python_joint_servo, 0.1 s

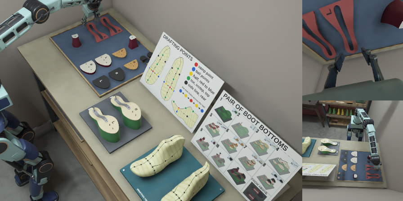R joints -11 72 -1 37 31 66 -90, 725 261 72, 4 47 -88, -100 3 -4, 67. Torso joints 412. Base. Camera 8 -1260 1323, 39 50 -77, 79 -61 1
arm.servo_j([-0.193, 1.264, -0.016, 0.645, 0.537, 1.144, -1.567])
arm.gripper.move(0.067)
torso.move(0.412)
base.move(0.000, 0.000, 0.000)

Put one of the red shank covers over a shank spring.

arm.servo_j([-0.194, 1.273, -0.015, 0.632, 0.537, 1.146, -1.567])
